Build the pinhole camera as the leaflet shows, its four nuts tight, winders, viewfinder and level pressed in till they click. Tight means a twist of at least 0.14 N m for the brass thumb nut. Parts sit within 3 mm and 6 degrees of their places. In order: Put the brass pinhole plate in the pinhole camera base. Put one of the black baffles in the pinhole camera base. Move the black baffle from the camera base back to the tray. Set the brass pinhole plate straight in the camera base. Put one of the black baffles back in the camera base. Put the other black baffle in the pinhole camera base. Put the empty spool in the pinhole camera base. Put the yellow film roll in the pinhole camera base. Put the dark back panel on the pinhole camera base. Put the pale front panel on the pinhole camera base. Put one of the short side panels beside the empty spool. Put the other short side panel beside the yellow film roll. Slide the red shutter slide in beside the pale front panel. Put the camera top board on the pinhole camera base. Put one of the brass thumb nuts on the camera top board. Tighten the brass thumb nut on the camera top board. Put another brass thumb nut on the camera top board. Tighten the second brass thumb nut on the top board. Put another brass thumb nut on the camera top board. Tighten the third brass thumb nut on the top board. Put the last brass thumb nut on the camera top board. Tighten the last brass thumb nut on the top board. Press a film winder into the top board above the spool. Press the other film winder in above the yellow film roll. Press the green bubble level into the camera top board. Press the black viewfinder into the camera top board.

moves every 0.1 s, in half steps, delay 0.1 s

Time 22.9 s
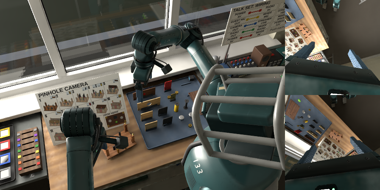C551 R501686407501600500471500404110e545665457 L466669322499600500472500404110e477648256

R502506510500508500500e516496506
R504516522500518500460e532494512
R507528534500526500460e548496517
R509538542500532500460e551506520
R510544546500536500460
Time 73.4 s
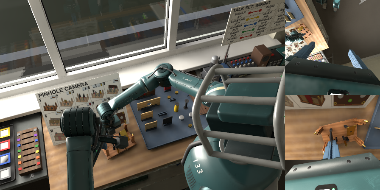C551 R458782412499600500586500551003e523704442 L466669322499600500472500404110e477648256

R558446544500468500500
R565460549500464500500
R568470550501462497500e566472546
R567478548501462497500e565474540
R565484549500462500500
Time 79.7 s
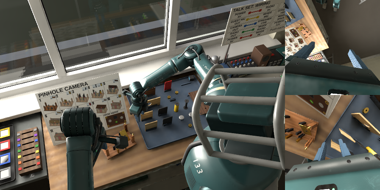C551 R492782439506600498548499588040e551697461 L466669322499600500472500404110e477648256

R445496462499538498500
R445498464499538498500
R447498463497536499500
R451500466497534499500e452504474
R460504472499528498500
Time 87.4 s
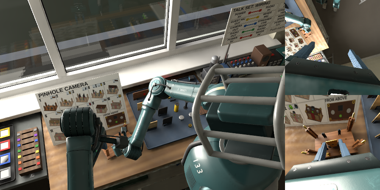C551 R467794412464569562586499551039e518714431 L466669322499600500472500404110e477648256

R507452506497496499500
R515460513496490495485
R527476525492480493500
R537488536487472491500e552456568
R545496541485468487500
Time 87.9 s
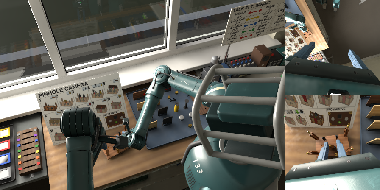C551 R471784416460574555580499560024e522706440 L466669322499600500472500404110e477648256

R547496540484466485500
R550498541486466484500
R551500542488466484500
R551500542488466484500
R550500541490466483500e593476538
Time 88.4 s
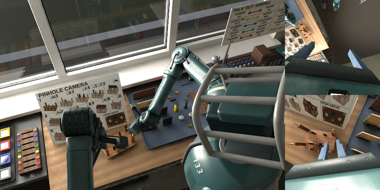C551 R484783427457585531558499582024e543695458 L466669322499600500472500404110e477648256

R550500541492466482500e599488531
R552500544492466482500e592488521
R552500544492466482500e582482515
R552500544493466481500e572486508
R552500544497466479500e564488505
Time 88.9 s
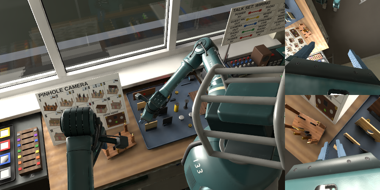C551 R498783438466593511530500596024e567690465 L466669322499600500472500404110e477648256

R552500546497464479500
R552502546499464478500
R552504546500466480500
R555504547501466479500
R553504548503464479500
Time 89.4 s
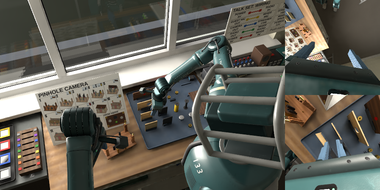C551 R512783449482598499498500600024e581687465 L466669322499600500472500404110e477648256

R553504548504464480500
R550506545504468480500
R539508537504474485500
R527508525504482489500
R515506513
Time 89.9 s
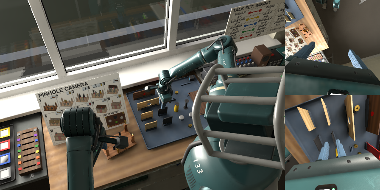C551 R525784460498600499470500596024e587687464 L466669322499600500472500404110e477648256

R504502505501498497500
R500500500
hold
hold
hold
R499514498
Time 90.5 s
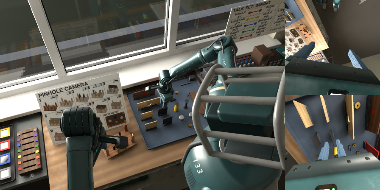C551 R526785461500600500469500595024e587687464 L466669322499600500472500404110e477648256

R497526499
R498532501
R500532500
R502530499
R499526498
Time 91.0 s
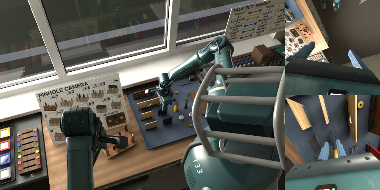C551 R526792461500600500469500595024e582689465 L466669322499600500472500404110e477648256

R500516500
hold
hold
R500498500500500500476
hold
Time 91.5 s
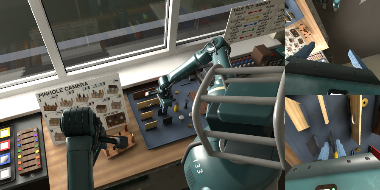C551 R526795461500600500469500595024e581689465 L466669322499600500472500404110e477648256

hold
hold
hold
hold
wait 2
R500478500
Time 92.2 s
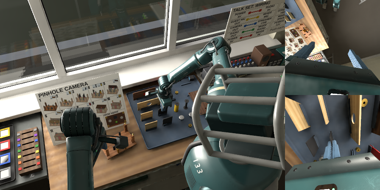C551 R526795461500600500469500595003e581689465 L466669322499600500472500404110e477648256

R498452496500502500500
R490428487500508500500
R480416476500514500500
R467418458500524500500
R455428442500534500500
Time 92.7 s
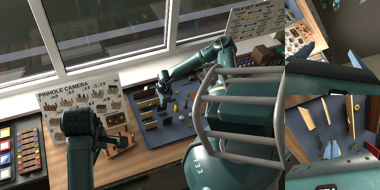C551 R523780459500600500474500597003e587687464 L466669322499600500472500404110e477648256

R444442433500538500500
R443454434499540498500
R442466437497540499500
R441474439498538501500
R437480441501540502500
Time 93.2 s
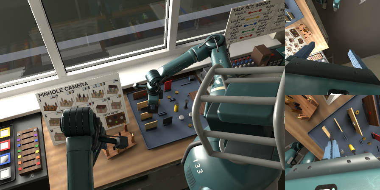C551 R510766442501600500508500600003e576685465 L466669322499600500472500404110e477648256

R435484442500540500500e414490492
R435490446498538501500e416492486
R431494451498540501500e416494480
R430498453500540500500
R427500457500538500500
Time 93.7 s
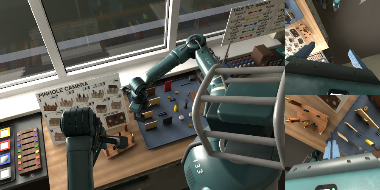C551 R492762428501600500543500590003e554684463 L466669322499600500472500404110e477648256

R425508458500540500500
R422512461499540503500
R422520466499538503500
R420530467501538502500
R424546469500536500500
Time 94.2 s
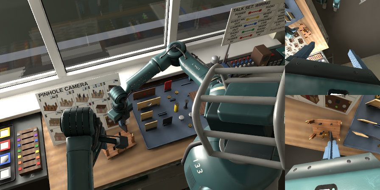C551 R472765417501600500572500569003e533686453 L466669322499600500472500404110e477648256

R433560474500532500500
R457560485501520502500
R482550495501508502500
R498530501
hold
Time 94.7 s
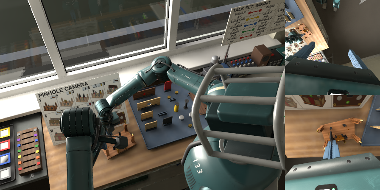C551 R457779412501600500586499550003e519695441 L466669322499600500472500404110e477648256

hold
hold
R498502501
R499506503
R500510500498500501500
R500510500
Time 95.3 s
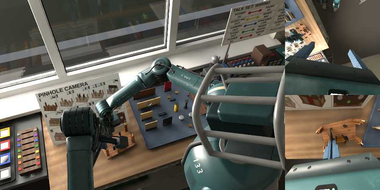C551 R457780412501600500586499551003e519696441 L466669322499600500472500404110e477648256

R500510500
R500510500
R500510500
R500510500
R500508500
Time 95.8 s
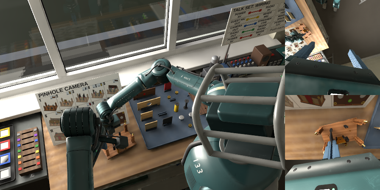C551 R457783412501600499586500551003e519698441 L466669322499600500472500404110e477648256

hold
hold
hold
R500512500
R500524500
R500532500
